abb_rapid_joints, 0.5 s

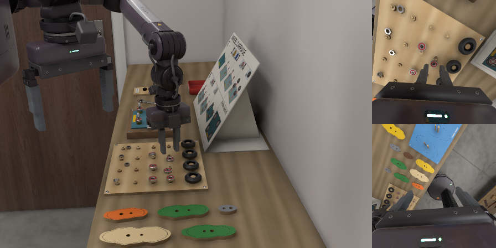R joints 157 54 -139 128 -78 33 -161, 373 -262 312, 0 0 -100, -74 -68 0, 110. L joints 85 34 -109 90 -68 -4 82, 486 158 40, 0 0 -100, 90 44 0, 28. Torso joints 828. Base. Camera 589 -914 571, -5 92 -39, 100 4 -2
T_ROB_R: MoveAbsJ [157.4,54.3,-139.5,128.3,-77.7,32.8,-161.3], vmax, fine, tool0;
T_ROB_R: g_MoveTo 110.0;
T_ROB_L: MoveAbsJ [85.0,33.6,-108.8,90.0,-68.3,-4.4,82.5], vmax, fine, tool0;
T_ROB_L: g_MoveTo 27.8;
Set_torso [827.7];
Set_base [0.0,0.0,0.0];

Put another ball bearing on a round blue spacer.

T_ROB_L: MoveAbsJ [82.4,32.5,-109.6,87.6,-66.0,-5.6,81.2], vmax, fine, tool0;
Set_base [-0.2,0.1,0.0];
